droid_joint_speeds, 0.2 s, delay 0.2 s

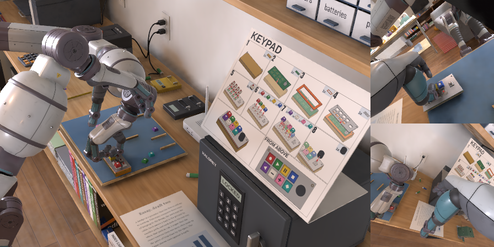R joints 12 78 68 122 88 -98 20, 498 -546 340, 0 0 -100, 100 0 0, 119, tips 21 -14 152, 30 130 154, 6 130 155. L joints 119 -14 -87 73 119 -90 -86, 489 -370 62, 0 0 -100, 99 10 0, 10, tips 24 -37 133, 26 -80 135, 9 -55 92. Torso joints 279. Camera 243 -1536 1018, 34 75 -57, 92 -40 1

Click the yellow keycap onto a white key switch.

[0.00, 0.00, 0.00, -0.01, 0.00, 0.00, -0.01, 0.00, 0.000, 0.000, 0.000, 0.000, 0.000, 0.000, 0.000, 0.000, 0.000, -0.02, -0.01, -0.01, -0.03, -0.02, 0.00, -0.02, 0.92, 0.000, 0.000, 0.000, 0.000, 0.000, 0.000, 0.000, 0.000, 0.000, 0.000]
